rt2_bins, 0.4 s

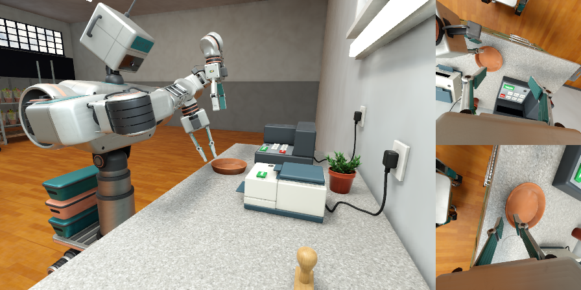R 475 55 68, 32 19 -93, 80 46 37, 28. L 466 196 247, 16 0 -99, -9 100 -2, 108. Camera 828 -781 320, -34 91 -23, 93 36 1

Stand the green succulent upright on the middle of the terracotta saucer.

0 124 113 195 117 145 127 135 197 105 101 128 93 118 64
